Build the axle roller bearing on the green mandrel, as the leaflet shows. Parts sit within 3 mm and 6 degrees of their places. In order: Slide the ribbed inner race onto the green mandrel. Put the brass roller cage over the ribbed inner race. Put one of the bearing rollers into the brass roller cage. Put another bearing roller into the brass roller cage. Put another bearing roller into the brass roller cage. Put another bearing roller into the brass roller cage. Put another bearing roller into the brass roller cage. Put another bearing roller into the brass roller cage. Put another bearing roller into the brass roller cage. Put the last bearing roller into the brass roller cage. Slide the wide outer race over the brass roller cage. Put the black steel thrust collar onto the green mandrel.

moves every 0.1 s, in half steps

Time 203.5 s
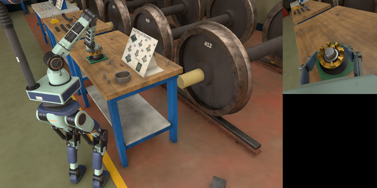C533 R380694755491557581599500511098e409592640

R500508500
R500508500
R499508498
R499510498
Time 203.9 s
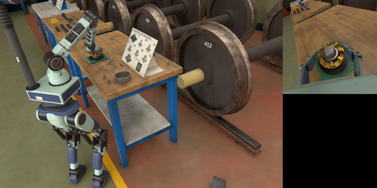C533 R379697755491557581599500511098e410594641

R499510498
R502508499
R502508499
R499508498
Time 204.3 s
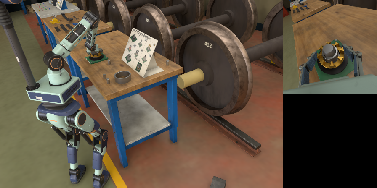C533 R380699755491557581599500511098e411596642

R499508498
R499508498
R500510500
R499510498
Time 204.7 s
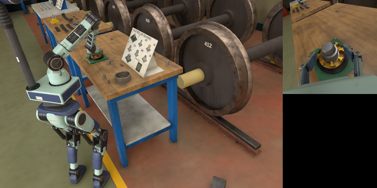C533 R380702755491557581599500511098e412598643

R499504498
hold
hold
R500502500500500500513
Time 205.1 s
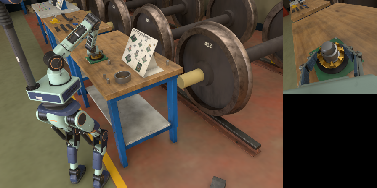C533 R379703755491557582599500511098e412599643

hold
hold
hold
R500494496
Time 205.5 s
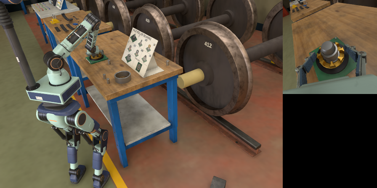C533 R379703755491557582599500511112e412599643

R500476491
R502452481
R505430469498502501500
R514422454496508500460
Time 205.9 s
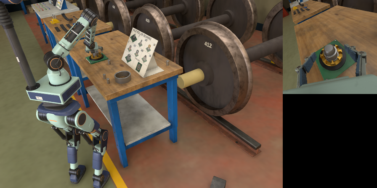C533 R381691749493558581600500509112e410590637

R529434438496518500460e448408445
R544460427493528499460e441418452
R553484425489534501460e442434465
R556502430490536502460e446450479
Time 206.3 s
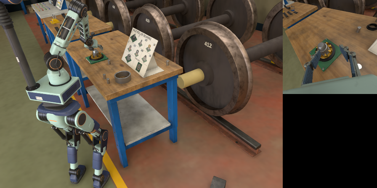C533 R390683734509562578599500488071e399572626

R555512433490538502468e453464489
R555516433490538502500e458472495
R556518435490538502500e463478497
R552518441490536502500e469482499
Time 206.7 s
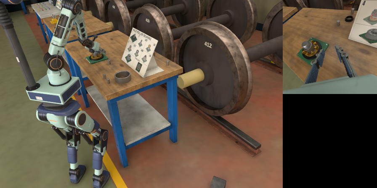C533 R401686722526567570593501464046e391566624

R543514450490530502500
R531510462495522503500
R518508476496512502500
R510504489498508501500
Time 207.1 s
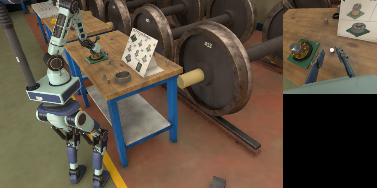C533 R408688713536571561586501449046e388564623

hold
R500500500
R502500499
hold
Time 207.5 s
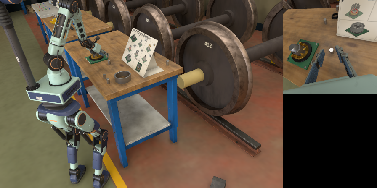C533 R409688712537571561585501448046e387564623

hold
R503514507
R508528514
R513540518
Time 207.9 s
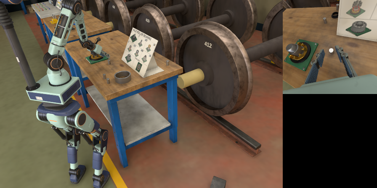C533 R410692714537571560585500448046e390567626

R515542519
R514540520
R513534518
R508524512
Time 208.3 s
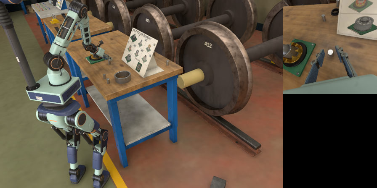C533 R413701719537571560585500448046e397574632

R505514506
hold
R500502500
R500500500500500500460
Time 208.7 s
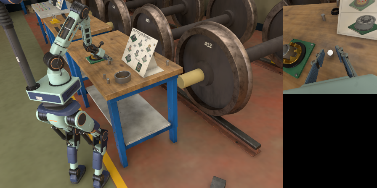C533 R413702719537571561585500448046e399576633

R500500500500500500460
R500500500500500500460
R500500500500500500464
hold
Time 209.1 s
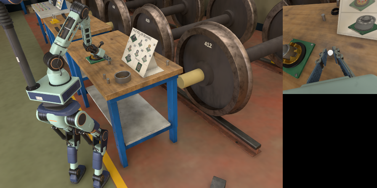C533 R413702719537571561585500448023e399576634

hold
hold
hold
R498484501
R496464506500502500500
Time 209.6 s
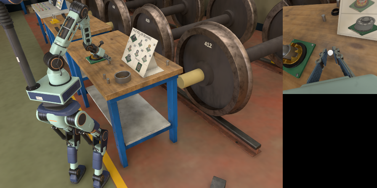C533 R413700719537571560585500448023e398575633

R487446524500508500500
R473438546500516500500
R461442564499524498500
R454448576499528498500
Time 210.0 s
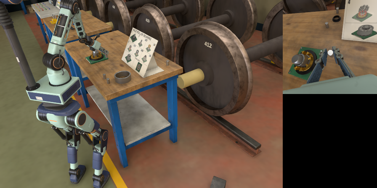C533 R407687730545571554577500436023e384569636

R449458581500530500500
R449466581500530500500
R448472583502530499500
R449476581503528501500
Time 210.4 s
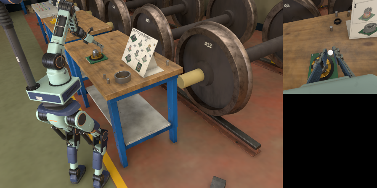C533 R395680748556571542560499420023e374574649

R457482568503524501500
R465490553502520499500
R475504540502514499500
R484516527502508499500
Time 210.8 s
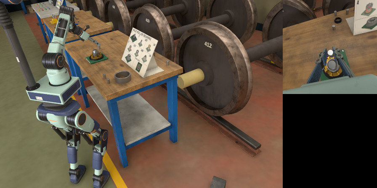C533 R388680759562571534549500413023e368585661

R493516514502504499500
R497512503
R500506500
hold
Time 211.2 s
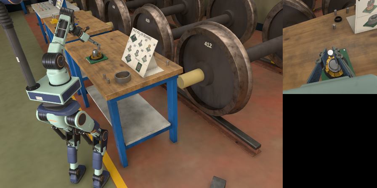C533 R388682760562570534548500412023e367588663

R500500500
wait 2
R499502498
R499506498
R500510500499500498500
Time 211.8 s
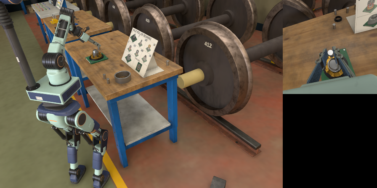C533 R388683760562571534548500412023e367588664

R500512500
R500510500
R500510500
R500510500
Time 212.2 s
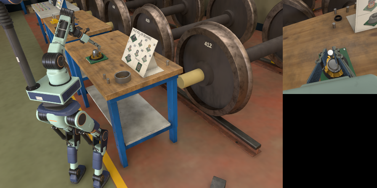C533 R387685760563570534548499412023e366590665

R500510500
R499510498
R500512500
R500512500
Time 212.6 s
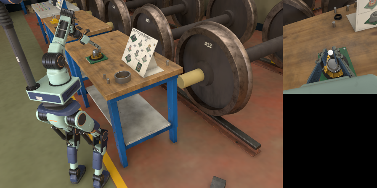C533 R387688760563570534548499412023e366591666

R500510500
R500510500
R500510500
R500510500
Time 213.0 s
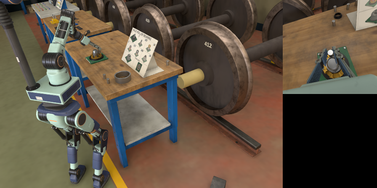C533 R388691760563570534548499412023e366592666

R499510498
R500512500
R500512500
R500510500
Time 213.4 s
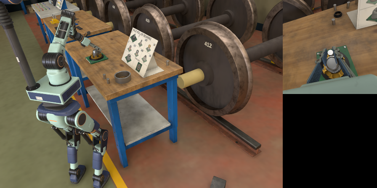C533 R388693760563570534548499412023e366593667

R500508500
R499508498
R500506500
hold
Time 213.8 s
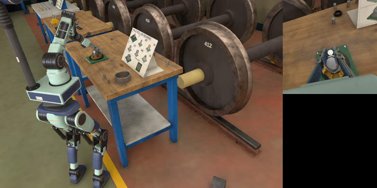C533 R388695760563570534548499412023e366594668

hold
R499502498500500500510
R499502498500500500507e507504501
hold
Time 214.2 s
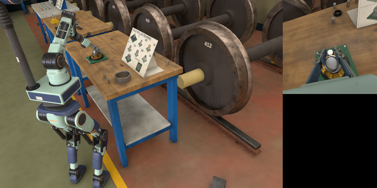C533 R387695760563570534548499412030e367595668

hold
R501494502
R500480500
R502458499
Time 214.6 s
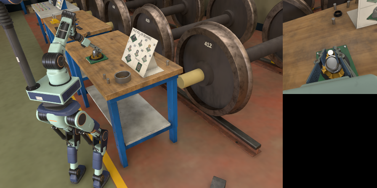C533 R387693760563570534548499412030e367594667

R506432493500498500500
R510416482498492501516
R522420461497484503500
R536436439498478505500
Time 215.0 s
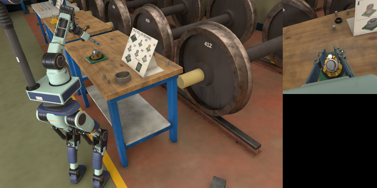C533 R390677755560571537553499415039e370581657

R546458424498470505500
R549480416495466504500
R550498413494466505500
R549506411494466505500
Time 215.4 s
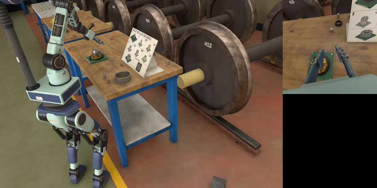C533 R399671740548574547570500429046e376565635

R550512409494466505500
R546514408493466503500
R541514408493464503500
R534514407493466503500
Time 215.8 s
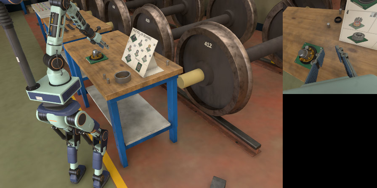C533 R410674720532577555587499450046e376558617

R527514419495470503500e482484466
R521514431495474503500e481490482
R518516428495474503500e493494481
R517520413493470503500
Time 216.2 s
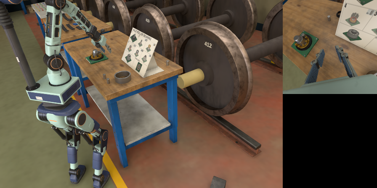C533 R416676703518580558596499471046e373555610

R517520402492466502500
R509520399492466502500
R503520397492466502500
R498520400492466502500
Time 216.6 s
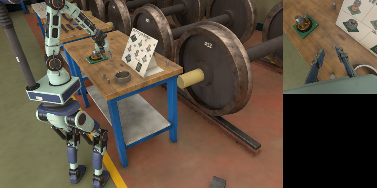C533 R419680681502583556600500496046e374554605

R490522401493466499500
R483522405493466499500
R479520411493470499500
R482516431494478501500
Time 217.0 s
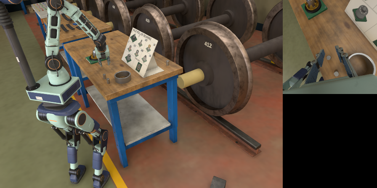C533 R416684657488585551597499524046e376554601

R485512452494484501500
R491510471496490500500
R495506485
hold
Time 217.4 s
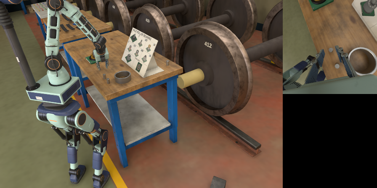C533 R413686650484586548595500531046e376554599

hold
hold
hold
hold
hold
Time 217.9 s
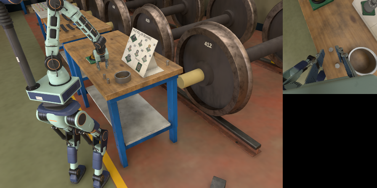C533 R413686650484587548595500531046e376554599

R498514505
R496530511
R495542513
R496548515
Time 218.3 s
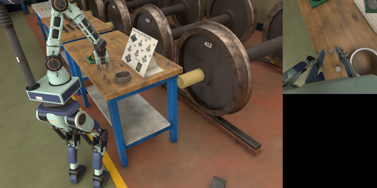C533 R413693652484587547595500532046e382556601

R496548515
R497540512e542520505
R497526508
R498516505
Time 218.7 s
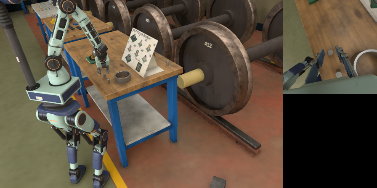C533 R412701654484587547595500532046e391560603

hold
R500502500
hold
R500500500500500500460
R500500500500500500460
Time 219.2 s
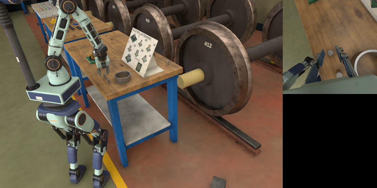C533 R412702655484587547595500532046e392561604

R500500500500500500460
R500500500500500500462
hold
hold
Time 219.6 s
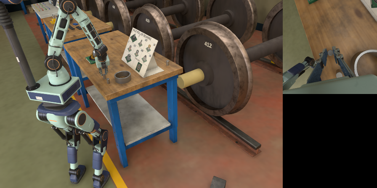C533 R412702655484587547595500532023e392561604

hold
hold
R500482500
R499460503
R494440520
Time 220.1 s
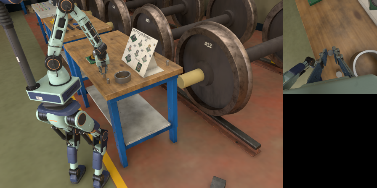C533 R412697655484587548595500531023e387558603

R490428540500502500500
R484434565500506500500
R478448583500508500500
R476466597500508500500
